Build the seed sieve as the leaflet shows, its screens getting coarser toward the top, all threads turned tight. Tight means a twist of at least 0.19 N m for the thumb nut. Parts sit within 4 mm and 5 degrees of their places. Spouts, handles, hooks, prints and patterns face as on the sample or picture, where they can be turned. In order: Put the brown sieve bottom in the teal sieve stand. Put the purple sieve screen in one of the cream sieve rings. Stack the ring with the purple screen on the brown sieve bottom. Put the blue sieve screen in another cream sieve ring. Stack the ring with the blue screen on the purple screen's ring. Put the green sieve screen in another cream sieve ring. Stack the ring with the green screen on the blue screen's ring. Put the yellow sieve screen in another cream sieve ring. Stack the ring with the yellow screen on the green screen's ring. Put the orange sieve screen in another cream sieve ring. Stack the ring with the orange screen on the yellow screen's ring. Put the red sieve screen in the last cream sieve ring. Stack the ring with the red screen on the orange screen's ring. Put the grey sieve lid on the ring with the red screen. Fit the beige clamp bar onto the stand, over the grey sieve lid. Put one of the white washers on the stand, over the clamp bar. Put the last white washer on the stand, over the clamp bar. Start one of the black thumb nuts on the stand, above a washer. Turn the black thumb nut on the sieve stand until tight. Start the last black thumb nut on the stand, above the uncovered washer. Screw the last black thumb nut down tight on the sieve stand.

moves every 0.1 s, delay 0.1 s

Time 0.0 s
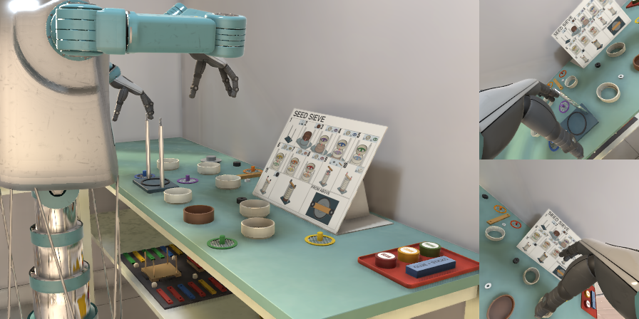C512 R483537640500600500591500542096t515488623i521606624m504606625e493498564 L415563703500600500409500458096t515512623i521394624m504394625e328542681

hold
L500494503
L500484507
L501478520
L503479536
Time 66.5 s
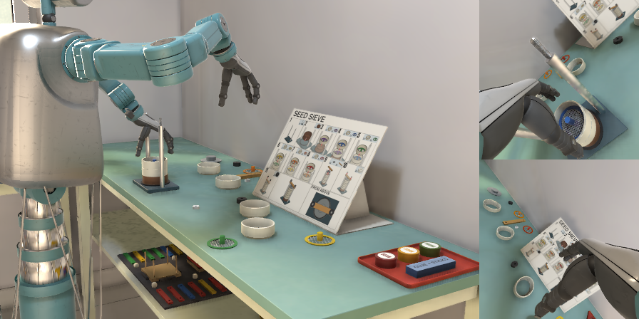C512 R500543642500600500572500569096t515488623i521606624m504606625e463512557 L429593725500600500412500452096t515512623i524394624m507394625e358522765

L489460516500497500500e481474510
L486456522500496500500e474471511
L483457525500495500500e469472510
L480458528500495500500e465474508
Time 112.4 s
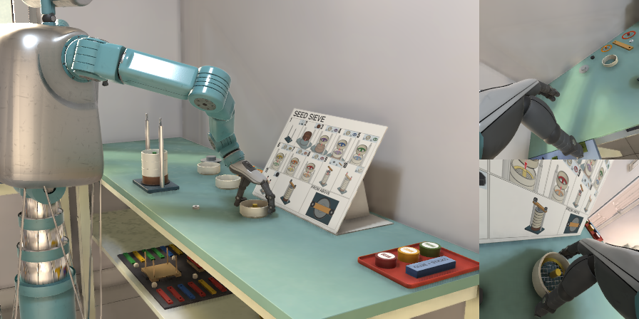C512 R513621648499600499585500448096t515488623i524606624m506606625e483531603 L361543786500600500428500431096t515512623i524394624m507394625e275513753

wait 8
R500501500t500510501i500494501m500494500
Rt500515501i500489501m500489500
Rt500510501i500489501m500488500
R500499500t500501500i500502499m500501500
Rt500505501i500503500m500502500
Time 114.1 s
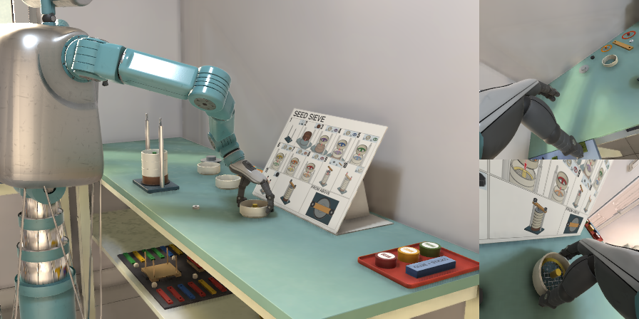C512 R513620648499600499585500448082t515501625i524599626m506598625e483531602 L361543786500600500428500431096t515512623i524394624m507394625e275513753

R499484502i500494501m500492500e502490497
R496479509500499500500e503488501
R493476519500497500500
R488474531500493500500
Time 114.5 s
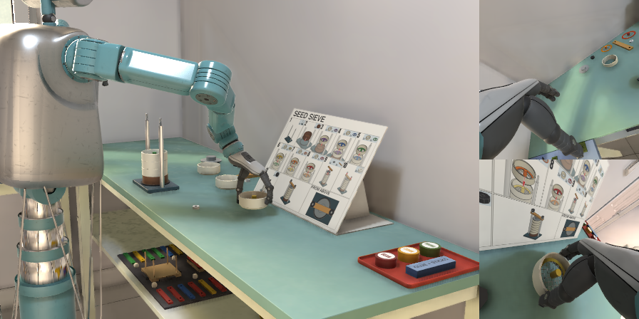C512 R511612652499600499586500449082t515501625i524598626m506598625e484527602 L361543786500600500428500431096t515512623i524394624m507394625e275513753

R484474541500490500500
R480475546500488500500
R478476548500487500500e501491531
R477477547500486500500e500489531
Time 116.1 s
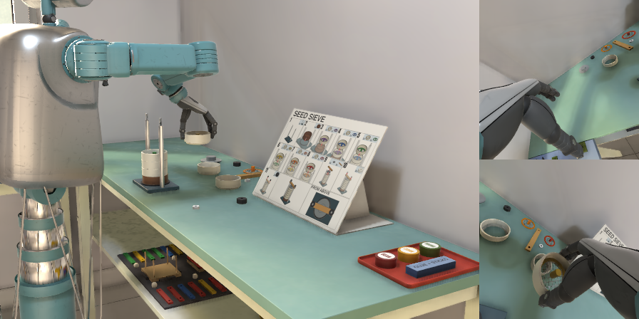C512 R463579720500600499596500529082t515501625i524598626m506598625e475515649 L361543786500600500428500431096t515512623i524394624m507394625e275514753

R448497521500488501500e480500526
R447504513501489500500e479504525
R449509507501492500500e479507523
R456514499500496500500
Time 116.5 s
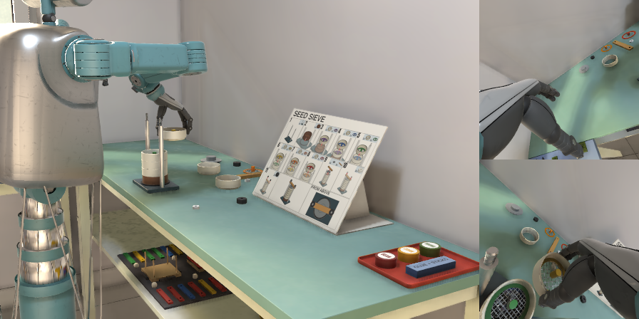C512 R439580728500600499589500546082t515501625i524598626m506598625e464516663 L361543786500600500428500431096t515512623i524394624m507394625e275513753

R466516495
R477516494
R486513495
R493508497500499501500
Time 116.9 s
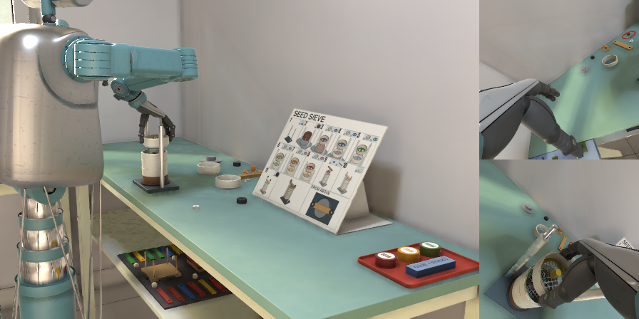C512 R428586726501600499588500547082t515501625i524598626m506598625e459520668 L361543786500600500428500431096t515512623i524394624m507394625e275513753

Rt501513500
R500500500500500500500
hold
R500500500
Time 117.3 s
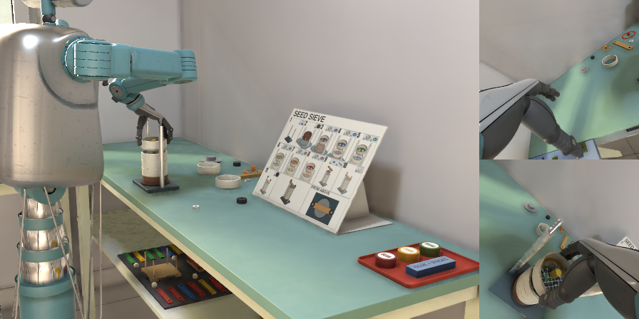C512 R427587726500600499588500547082t516501625i524598626m506598625e459521668 L361543786500600500428500431096t515512623i524394624m507394625e275513753

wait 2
R501502500
R502504500501500500500
R502505500
R501505500
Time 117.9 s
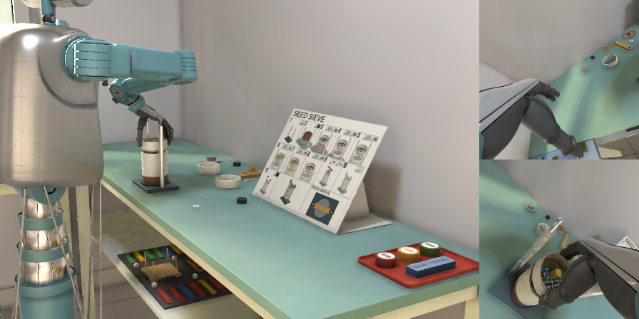C512 R428588726500600500588500547082t516501624i524598626m506598625e459522667 L361543786500600500428500431096t515512623i524394624m507394625e275513753

R500505500
R500505500
R500505500
R500505500
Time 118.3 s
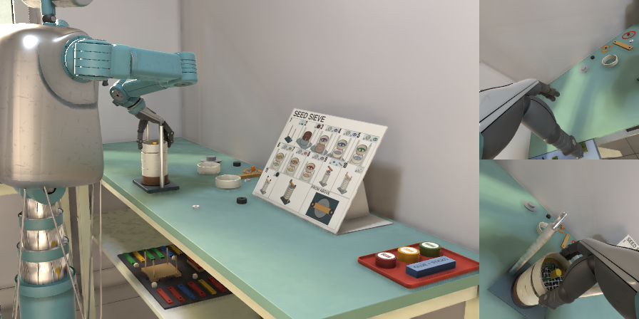C512 R428590726500600500588500547082t516501624i524598626m506598625e459523667 L361543786500600500428500431096t515512623i524394624m507394625e275513753

hold
hold
R500501500
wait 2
R500500500t501510501i499496501m500495500
Rt500503500i500499500m500498500
Rt500499500i500501500m500501500
R500499500t500499500i500501500m500501500
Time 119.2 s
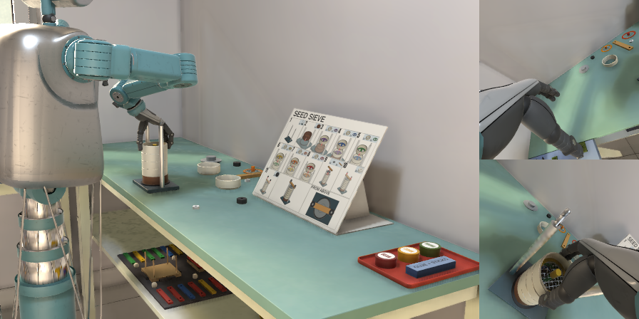C512 R428591726500600500588500547084t516500624i524599625m506598625e459524667 L361543786500600500428500431096t515512623i524394624m507394625e275513753

Rt500498500i500502500m500502500
R500498500t500498500i500502500m500503500
R500493500t500493500i500505499m500506500
R500488500t500490499m500506500e501490500
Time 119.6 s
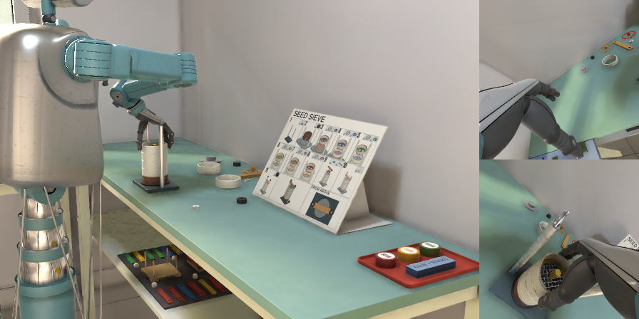C512 R428590726500600500588500547089t515497624i524601625m506601625e459524667 L361543786500600500428500431096t515512623i524394624m507394625e275513753

R500483500
R500481500i500502500
R500488500
hold
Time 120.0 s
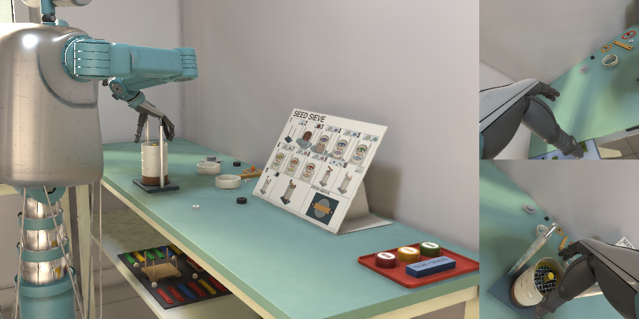C512 R428583726500600500588500547096t515488623i524606624m506606625e460519667 L361543786500600500428500431096t515512623i524394624m507394625e275513753

hold
hold
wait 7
R500488500t500508501i500497500m500497500
R502476500t500513501i500491500m500491500
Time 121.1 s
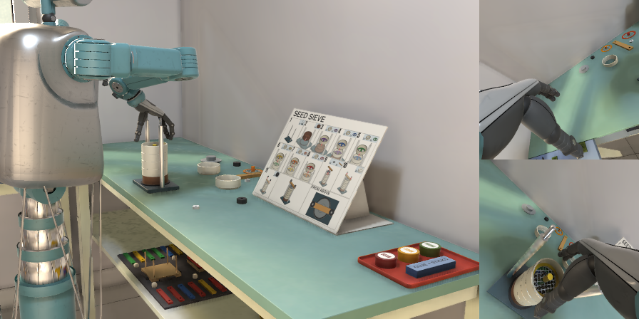C512 R428583726500600500588500547096t516488623i524604625m506606625e460519667 L361543786500600500428500431096t515512623i524394624m507394625e275513753

R507465501500502500500t500515501i500489500m500488500
R513461502500503500500t499513500m500488500e506476495
R523471504500504500500t499513500i500492499m500488500
R533489504500505500500t500514500i500489500m500488500
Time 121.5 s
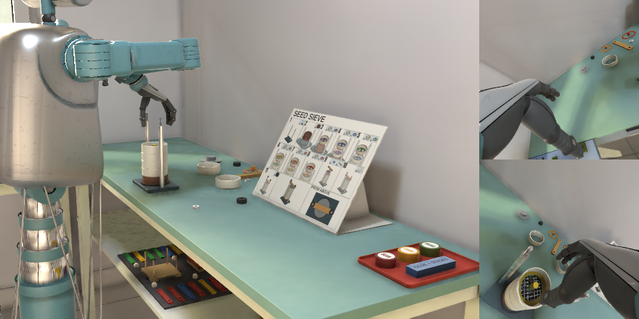C512 R433568727500600500590500544070t515506624i524591625m506591625e463510665 L361543786500600500428500431096t515512623i524394624m507394625e275513753

R541509500500506500500t500514500i500488500m500488500
R545523496500507500500t500505500i500488500m500488500
R546528488500507500500t500503500i500494500m500490500
R545528481500507500500t500502500i500495500m500495500e519511475
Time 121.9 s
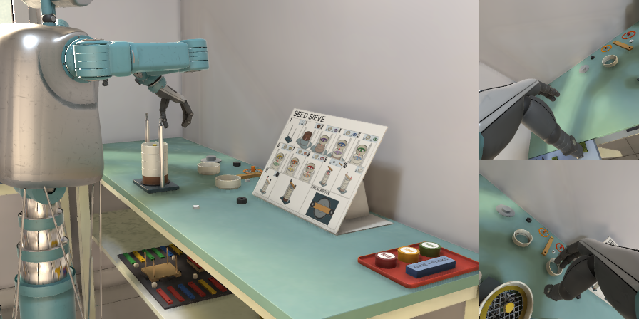C512 R449573726500600500593500536046t515517624i524578625m506578625e468512660 L361543786500600500428500431096t515512623i524394624m507394625e275513753

R542526474500507500500i500496500m500497500e519508472
R540523470500507499500t500499500i500499500m501500500e519508469
R539521466500506499500t500503500i500498500m500497500e519508465
R539520465500505500500t500501500m500499500e518507462
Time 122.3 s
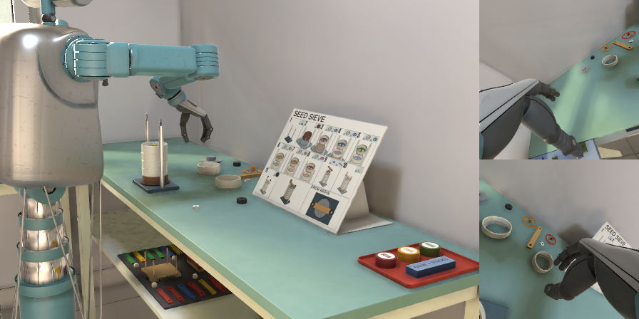C512 R468585713500600500597500526041t515518624i524575625m507574625e478518644 L361543786500600500428500431096t515512623i524394624m507394625e275513753

R538520465500503500500t500504500i500498500m500498500e516506461
R537520466t500501500i500499500m500501500e513506461
R533521469e510506465
R528521474m500501500e506507472
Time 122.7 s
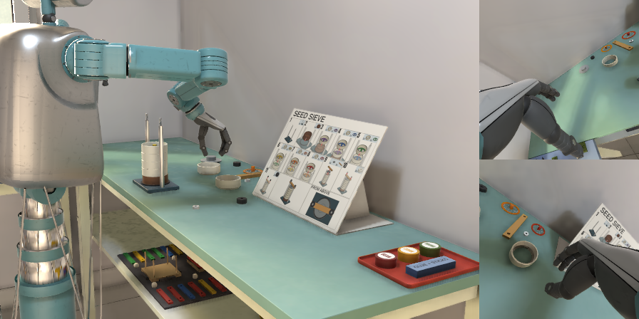C512 R484593699500600500597500523037t515521624i524573625m506574625e483520628 L361543786500600500428500431096t515512623i524394624m507394625e275513753

R520520482e503507481
R513517488
R505511494
hold
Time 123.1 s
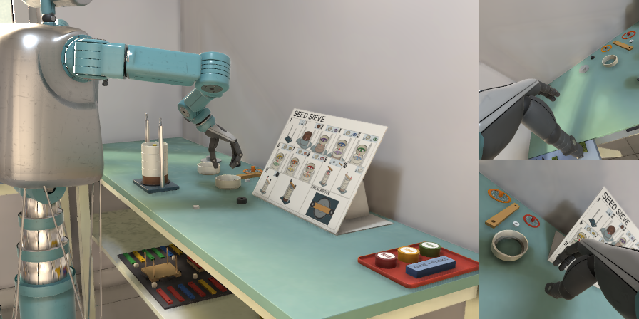C512 R490600693500600500597500523038t515521624i524573625m506574625e484522623 L361543786500600500428500431096t515512623i524394624m507394625e275513752

hold
hold
B501500502
B503502511
B507506525
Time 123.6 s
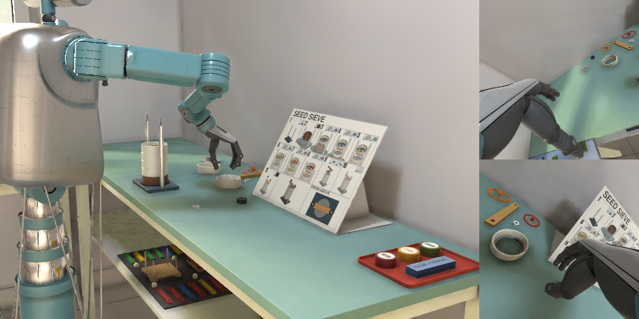C512 R490600694500600500597500524038t515521624i524573625m506574625e484523623 L361543786500600500428500430096t515512623i524394624m507394625e275513752

B512509539
B516512551
B518515561
B520517568
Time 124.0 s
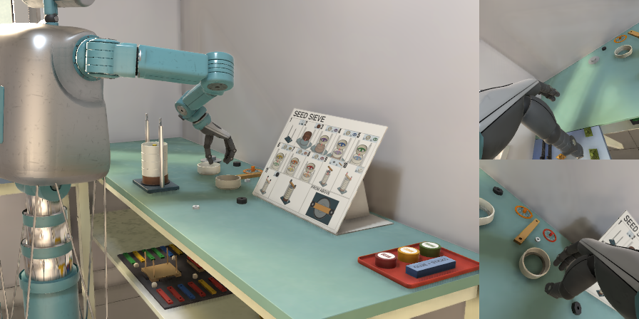C512 R481600722500600500592500538038t515521624i524573625m506574625e487523651 L340543793500600500440500420096t515512623i524394624m507394625e259513747

B521517572
B521517572
B520516569
B519515563
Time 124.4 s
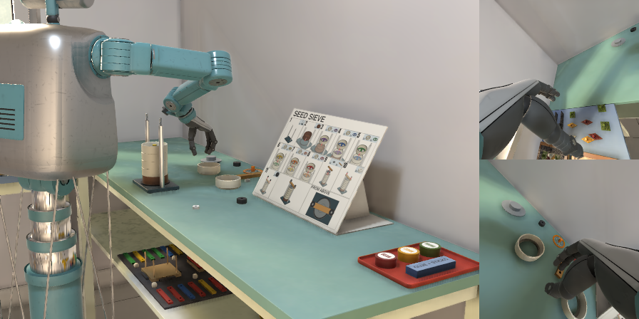C512 R465600755500600500583500555038t515521624i524573625m506574625e484523682 L312543798500600500456500410096t515512623i524394624m507394625e245513738

B516513554
B512510543
B508507529
R501500499 B505503515
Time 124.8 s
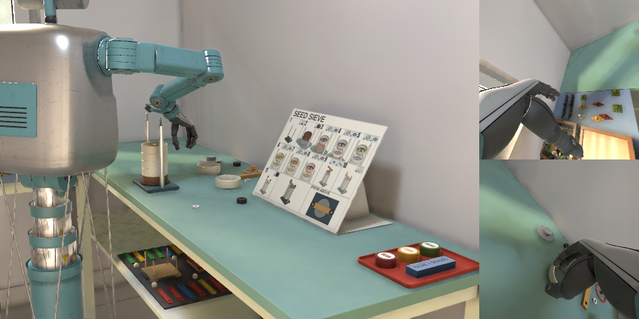C512 R446600779501600500573500568038t515521624i524573625m506574625e476523715 L288543797500600500471500404096t515512623i524394624m507394625e230513725

hold
hold
hold
hold
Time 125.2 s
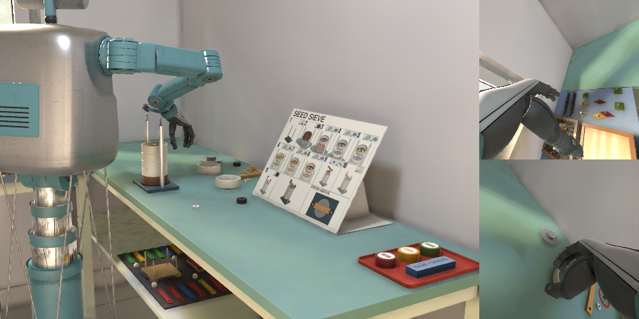C512 R445600780500600500573500569038t515521624i524573625m506574625e475523716 L288543797500600500472500404096t515512623i524394624m507394625e229513725

hold
hold
hold
hold
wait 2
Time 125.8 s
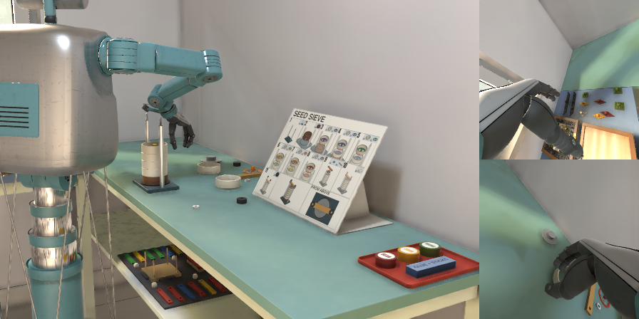C512 R445600780500600500573500569038t515521624i524573625m506574625e475523716 L288543797500600500472500404096t515512623i524394624m507394625e229513725

hold
R511500501
R523501501
R538501502500501500500
R547501502500502500500
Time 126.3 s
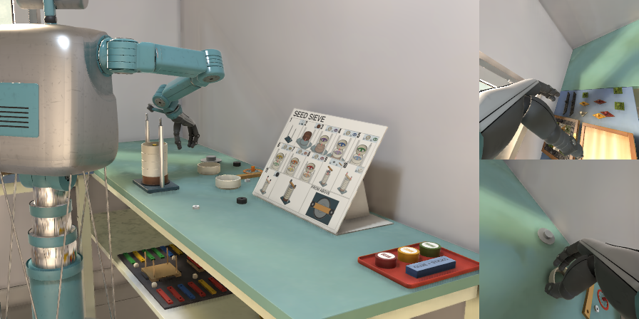C512 R454601781500600500573500568038t515521624i524573625m506574625e479523712 L288543797500600500472500404096t515512623i524394624m507394625e229513725

R553501502500504500500e513495481
R555501502500506500500e511493483
R556501502500507500500
R556502501501508500500
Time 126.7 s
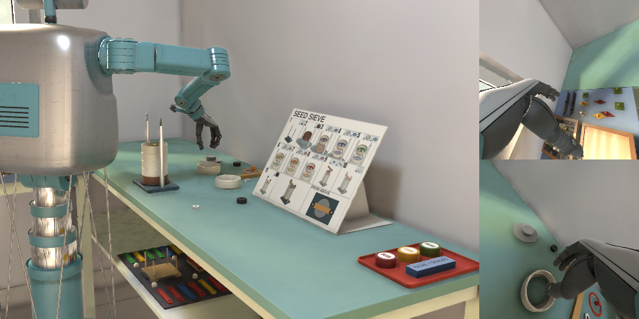C512 R477601782500600500578500563038t515521624i524573625m506574625e483521705 L288543797500600500472500404096t515512623i524394624m507394625e229513725

R556504501501508500500
R555505502500507499500
R553509502500507499500e498503502
R550511502500506500500
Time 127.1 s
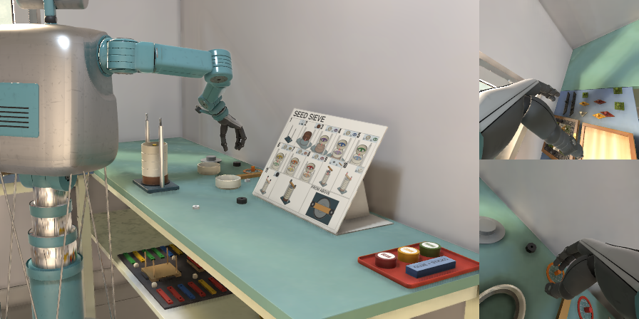C512 R500604782500600500584500554038t515521624i524573625m506574625e484523703 L288543797500600500472500404096t515512623i524394624m507394625e229513725

R543514502500505500500
R533517501501504499500
R520517501501503499500
R510515500
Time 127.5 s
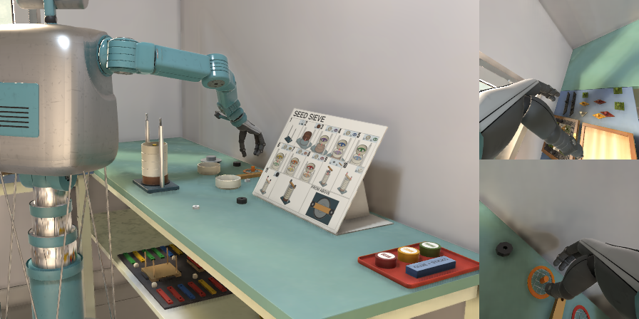C512 R514610783500600500587500549038t515521624i524573625m506574625e481528706 L288543797500600500472500404096t515512623i524394624m507394625e229513725

R504510500500501500500
hold
hold
hold
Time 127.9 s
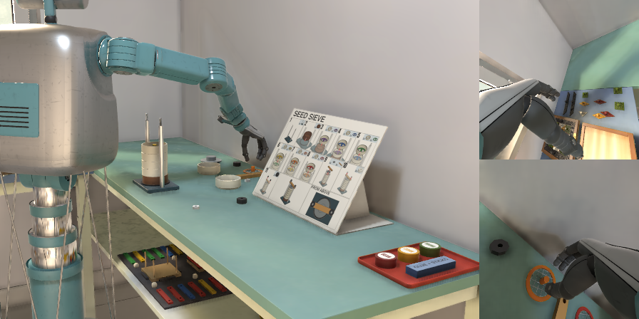C512 R515613783500600500588500548038t515521624i524573625m506574625e480529708 L288543797500600500472500404096t515512623i524394624m507394625e229513725

R499508500t500503500i500497500m500497500
R498517499t500509500i500491500m500491500
R498520500t500512500i500488500m500488500
R499518500t500512500i500488500m500488500
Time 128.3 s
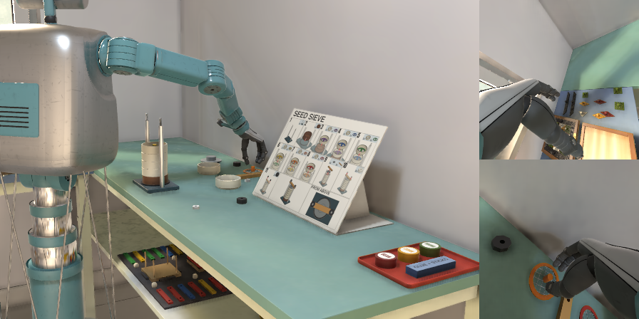C512 R515618782500600500588500548024t515527625i524566626m506567625e478533709 L288543797500600500472500404096t515512623i524394624m507394625e229513725

R500514500t500501500i500499500m500499500
R500510500t500505499i499497499m500497499
Rt500503500i500496500m500496500
Rt500502499i500498499m500498499
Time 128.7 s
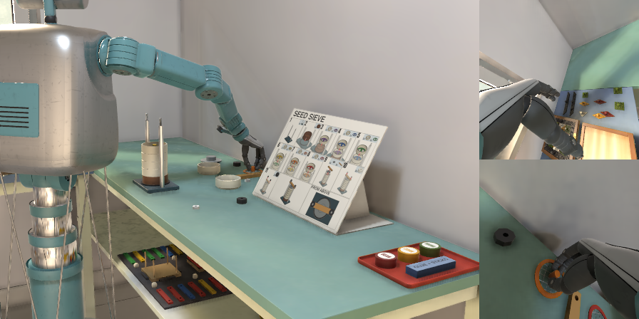C512 R515623782500600500588500548012t515534624i523560625m506561625e476536710 L288543797500600500472500404096t515512623i524394624m507394625e229513725

Rt500505498i500497499m500497499
R500500500t501509497i499496498m500496498
hold
hold
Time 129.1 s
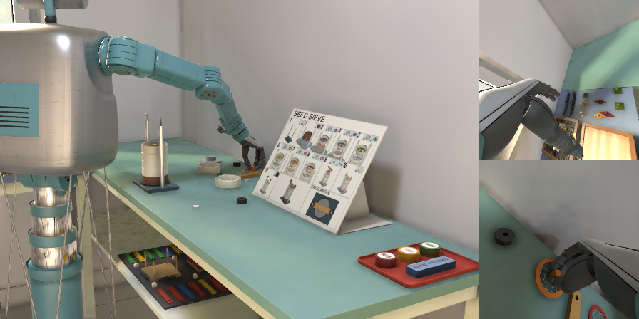C512 R514623782500600500588500548007t515536623i524558625m506559624e476536710 L288543797500600500472500404096t515512623i524394624m507394625e229513725

Ri499496499
hold
Ri499495499
hold
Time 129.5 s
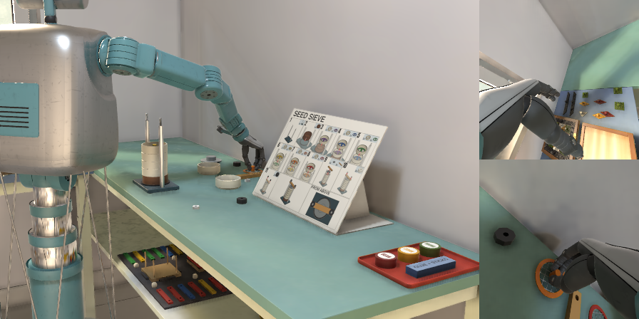C512 R514623782500600500588500548007t516536623i523558625m507559625e476536710 L288543797500600500472500404096t515512623i524394624m507394625e229513725

hold
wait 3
R500498500
R500494500
R500489500
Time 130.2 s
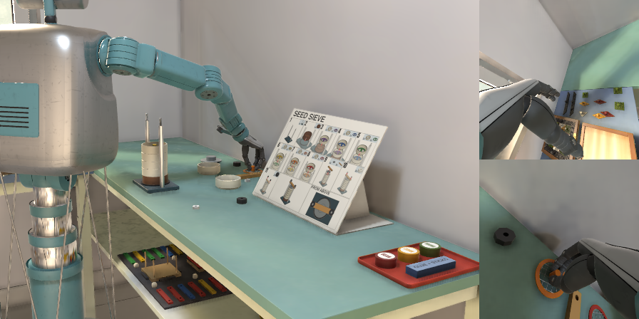C512 R514622782500600500588500548007t515536623i523558625m507558625e476536710 L288543797500600500472500404096t515512623i524394624m507394625e229513725

R499484500t500506499e507486497
R494479500i500496499
R486475499
R473475497t500507498m500496499
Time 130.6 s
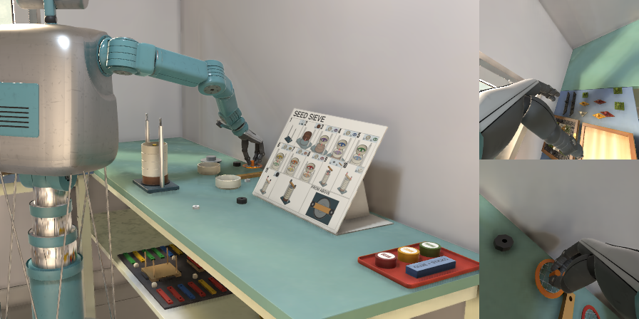C512 R513615782500600500588500548007t515536624i524558625m507558625e480529707 L288543797500600500472500404096t515512623i524394624m507394625e229513725

R461477497t500508498i499495499
R453483496
R449491495499500500500e501492501
R450500494e497496506
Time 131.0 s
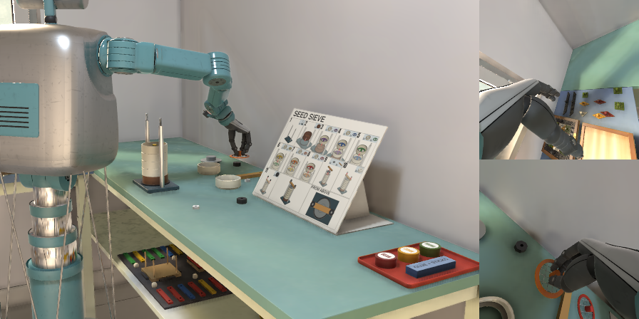C512 R496606781501600500588499548007t515536624i524557625m507558625e483524704 L288543797500600500472500404096t515512623i524394624m507394625e229513725

R452505494e495501509
R459509494
R467510494
R477510496
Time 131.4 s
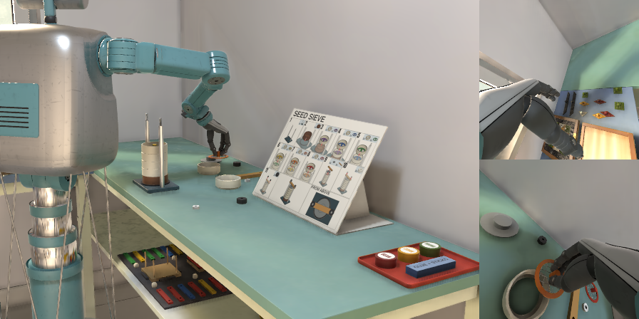C512 R478608778501600500588499548007t515536624i524557625m507558625e481525708 L288543797500600500472500404096t515512623i524394624m507394625e229513725

R485509498t502508497m499495498
R493506499
R498502500
hold
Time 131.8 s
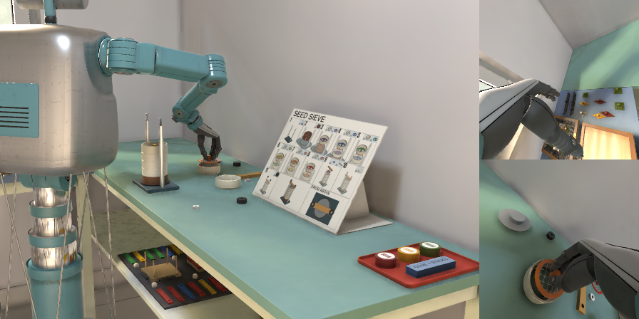C512 R472611777501600500588500548006t515536624i524557625m506558625e480527709 L288543797500600500472500404096t515512623i524394624m507394625e229513725

hold
R500503500503500500500
R499505500506500500500
R499506499
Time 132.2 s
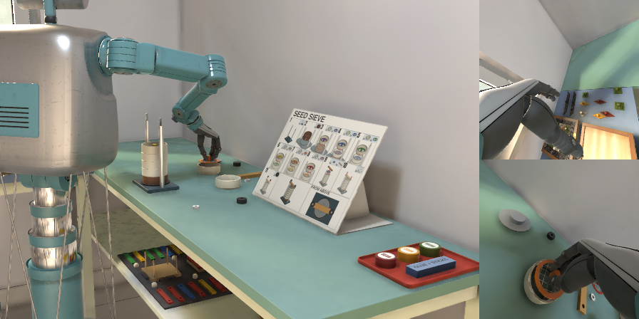C512 R472612778500600502588498548006t515536624i524557626m506557625e480528708 L288543797500600500472500404096t515512623i524394624m507394625e229513725

R500505500
R500504500
R500505500
R500509500
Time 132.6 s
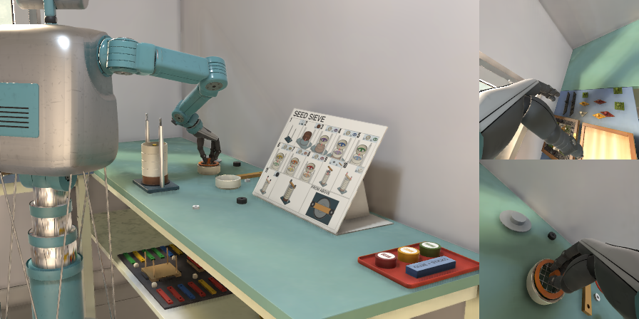C512 R472614778500600505588497548006t515536624i524557626m506557625e480529708 L288543797500600500472500404096t515512623i524394624m507394625e229513725

R500513500
R500514500e496505504
R500512500e496504504
R500507500
